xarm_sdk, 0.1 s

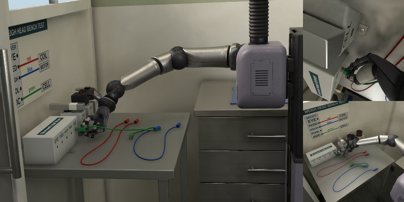R 653 114 929, 49 87 -6, -10 -1 -100, 8, tips 12 27 104, 20 47 105, 6 49 105, -9 37 47. Base. Camera 151 1747 1418, 15 -96 -23, -99 -15 -5
arm.set_servo_cartesian([653.0, 114.4, 928.6, -93.4, 4.5, -29.8])
arm.set_gripper_position(82)
arm.move_thumb(12.2, 27.4, 104.1)
arm.move_index(19.5, 47.1, 105.4)
arm.move_middle(5.7, 48.6, 104.8)
arm.move_ring(-8.6, 36.5, 46.5)
base.move(0.0, 0.0, 0.0)

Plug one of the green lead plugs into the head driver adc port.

arm.set_servo_cartesian([656.5, 114.3, 929.9, -93.5, 5.0, -29.9])
arm.set_gripper_position(0)
arm.move_thumb(16.2, 46.4, 97.1)
arm.move_index(17.5, 34.1, 99.4)
arm.move_middle(4.7, 40.6, 100.8)
arm.move_ring(-8.5, 36.1, 46.9)
base.move(-0.2, 0.2, 0.0)
